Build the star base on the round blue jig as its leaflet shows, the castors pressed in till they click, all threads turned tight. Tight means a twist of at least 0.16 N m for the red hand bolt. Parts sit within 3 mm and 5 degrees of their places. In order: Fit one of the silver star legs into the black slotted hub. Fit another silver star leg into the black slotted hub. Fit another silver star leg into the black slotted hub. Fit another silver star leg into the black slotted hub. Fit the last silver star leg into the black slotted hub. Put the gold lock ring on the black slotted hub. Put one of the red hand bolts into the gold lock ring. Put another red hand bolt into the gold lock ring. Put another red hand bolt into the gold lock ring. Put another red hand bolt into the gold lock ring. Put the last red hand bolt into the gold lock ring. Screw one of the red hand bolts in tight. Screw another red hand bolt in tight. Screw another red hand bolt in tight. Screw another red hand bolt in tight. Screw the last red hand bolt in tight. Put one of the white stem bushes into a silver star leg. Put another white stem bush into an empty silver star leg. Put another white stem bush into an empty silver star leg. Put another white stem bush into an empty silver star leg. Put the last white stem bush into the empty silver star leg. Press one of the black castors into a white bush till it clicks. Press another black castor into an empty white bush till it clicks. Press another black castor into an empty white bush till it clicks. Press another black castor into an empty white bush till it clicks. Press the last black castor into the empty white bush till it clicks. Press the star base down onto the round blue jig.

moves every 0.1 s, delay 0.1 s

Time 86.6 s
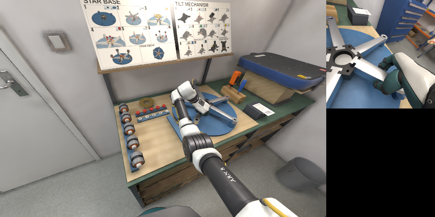C543 R565630381513596524589499455025t517525624i524566626m506565625r490543556l478541551e534599302 E487535

hold
hold
hold
R499501498
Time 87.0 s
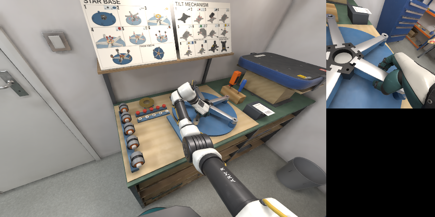C543 R565632381513596524589499455025t517525624i524566626m506565625r490543556l478541551e534599302 E487535

R499505498
R499507498501500499500
R499505499502500499500
R499503499502500499500
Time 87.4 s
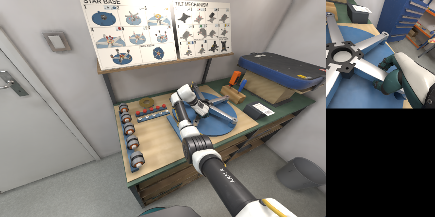C543 R565634381513596524589499455025t517525624i524566626m506565625r490543556l478541551e534600301 E487535

hold
R499500498
R499500499500499500500
hold
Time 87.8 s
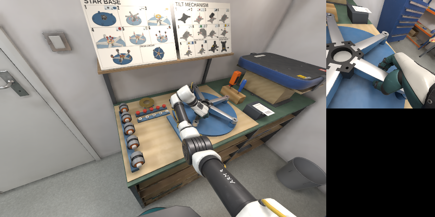C543 R565635381514596526589499455025t517525624i524566626m506565625r490543556l478541551e534601301 E487535

hold
R499500499500500500500t500524493i498487496m500489495
Rt500508498i499495499m500496499
Rt500499500i500501500m500501500
Rt500497500i500504500m500503500
Rt500496500i500505500m500505500
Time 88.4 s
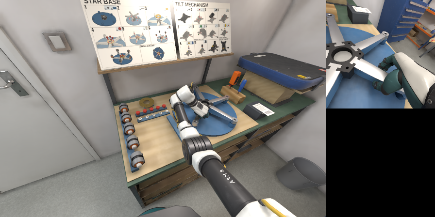C543 R565635381515595526589499455028t518523624i523567626m506565625r490543556l478541551e534601301 E487535

R500499498t498494500i500508500m500509500r500498504l500499503
Rt498497500i500505500m500507500
Rr500498507l501498506
R499496499t499501500r500500504l501499503
